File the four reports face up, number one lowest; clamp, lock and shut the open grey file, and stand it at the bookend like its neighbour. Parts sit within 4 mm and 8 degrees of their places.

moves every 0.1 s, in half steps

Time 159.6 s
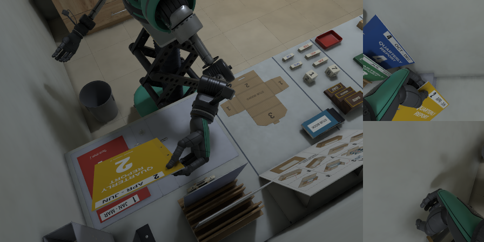C562 R338729470475477406436577498031t515524624i521570625m504570625r488570621l473572609e404709587 L485643300420492440454445569000t516457622i521445625m501447624r488449621l472447609e524695404

L456576516522504514500
L452576518522504514500m503511494
L448574520524504514500
L448572524524504514500i498528484m502512493e492522520
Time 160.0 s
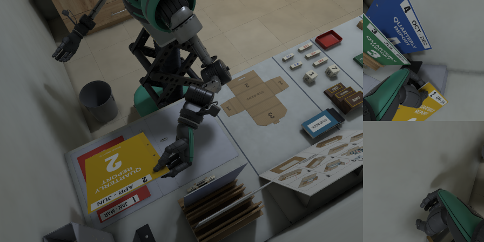C562 R338729470475477406436577498031t515524624i521570625m504570625r488570621l473572609e405709587 L477658303419494441461431561000t516457622i521445625m504447624r487448622l472447609e521701409

L448570526524504514500i498527484m500514492e494522520
L448570526524504516500m499515491e490522520
L448572524524504516500
L450572520524504516500t504460473i498526485m503511494
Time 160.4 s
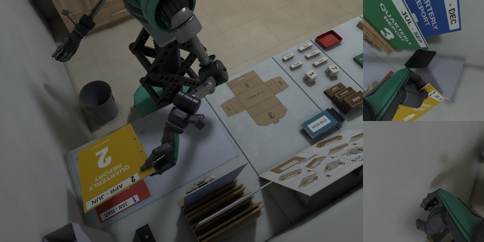C562 R338729470475477406436576498031t515524624i521570625m504570625r488570621l473572609e405709587 L464675309419496442471417547000t515458623i521446624m502447624r487448622l472447609e519706413

L454578518522504514500
L458580514522504514500
L464582510522506516500m501513493e486520518
L470584506522506516500e488518516
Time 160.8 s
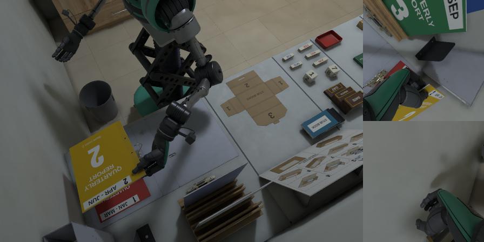C562 R338729470475477406436577498031t515524624i521570625m504570625r488570621l473572609e405709587 L455693312417496444482408533000t515458622i521446624m504446624r487447622l472447609e515711417

L474588502520504516500e484518516
L476590498518504514500
L480588494516504514500
L484588492518504514500
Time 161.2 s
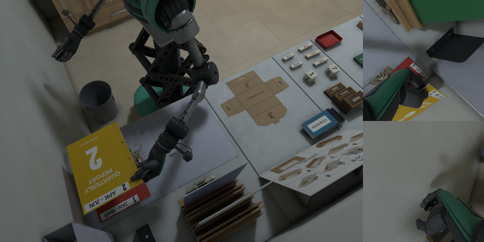C562 R338729470475477406436577498031t515524624i521570625m504570625r488570621l473572609e405709587 L450712311416495446492403521000t515458623i521446624m504446624r487447622l472447609e511715420

L484590492518502514500
L486586490516502514500
L490572492512502510500
L494550494508502508500
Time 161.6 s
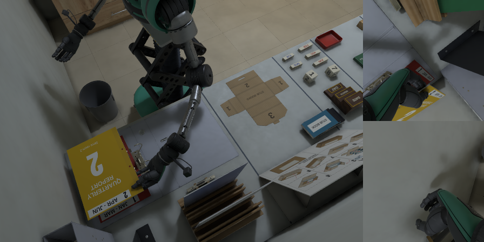C562 R338729470475477406436577498031t515524624i521570625m504570625r488570621l473572609e405709587 L447730309416493447502401510000t515458623i521446624m504446624r487447622l472447609e506717420

L496526498m501514492r502509496
L500506500504500502500
Li498525486m502513493
L500496500m504510495
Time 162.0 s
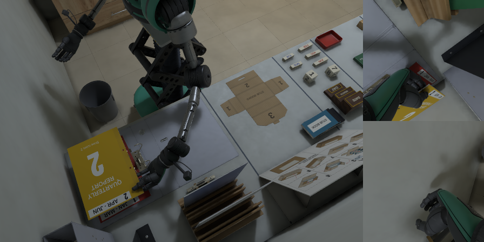C562 R338729470475477406436577498031t515524624i521570625m504570625r488570621l473572609e405709587 L446734309415493447504400508000t515458623i521446624m501447624r488448622l472447609e505717419

L500500502m502511494r501508496
L506502502i498524486m499515491
L512506504502498500500
L516512508504498498500m502512493
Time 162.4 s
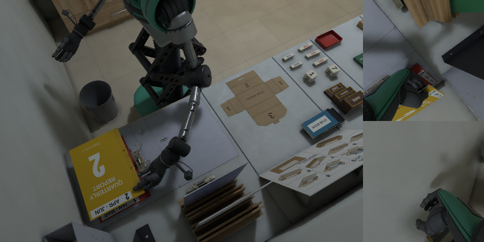C562 R338729470475477406436577498031t515524624i521570625m504570625r488570621l473572609e405709587 L448734309416493447503400508000t515458623i521446624m502447624r488447622l472447609e505717420

L516516508504498498500
L510516506502498500500
L504514504t505460473m503511494
L500510504
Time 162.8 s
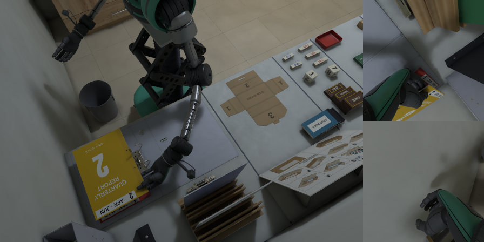C562 R338729470475477406436577498031t515524624i521570625m504570625r488570621l473572609e405709587 L450738310416495445501400506000t515458623i521446624m502446624r488447622l472447609e506718422

L498508504502500500500
L496506502502500496500
L496508500504500492500m502513493
L498508498508500488500
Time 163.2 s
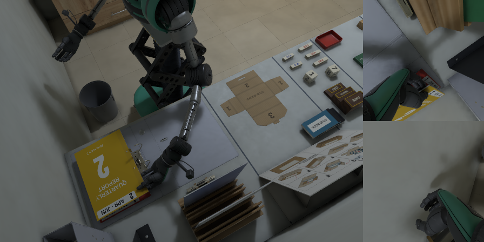C562 R338729470475477406436577498031t515524624i521570625m504570625r488570621l473572609e405709587 L449740311416499445498400505000t515458623i521446624m503446624r488447622l472447609e506718422

L498508496510500484500e512486480
L498506496508500486500
L498504498506500490500
hold
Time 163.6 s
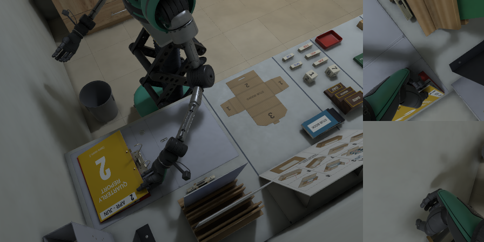C562 R338729470475477406436577498031t515524624i521570625m504570625r488570621l473572609e405709587 L449742310417511446488401499000t515458623i521446624m504446624r488447622l472447609e508715418

L500500500502500498500
hold
L500498500
hold
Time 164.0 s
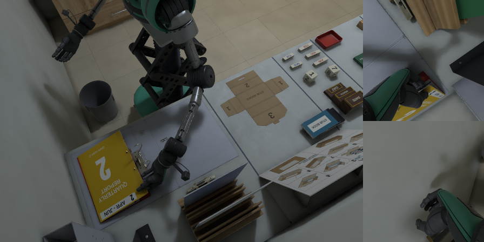C562 R338729470475477406436577498031t515524624i521570625m504570625r488570621l473572609e405709587 L449742310417512446486401499000t515458623i521446624m504446624r488447622l472447609e508715418

L500500500506502498500
L500502498512506492500t503468482i499519490m501510494r501507497
L500502498518510484500t501488495i500507497m500504498r500502499
L500502498524512478500t500501500i500499500m500499500r500499500
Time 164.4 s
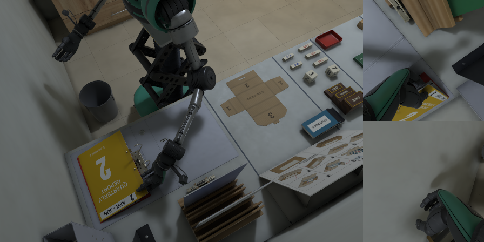C562 R338729470475477406436576498031t515524624i521570625m504570625r488570621l473572609e405709587 L449743310416524452478403490000t515459623i521446624m504446624r488446622l472446610e508712413

L502500498524508472500t500501500i500499500l500499500
L504500500522504468500t500501500i500498500m500498500r500499500l500498500
L508500504520502466500t500501500i500497500m500497500r500498500l500498500
L514498506518500468500t500506499i500494500m500494500r500494500l500494500
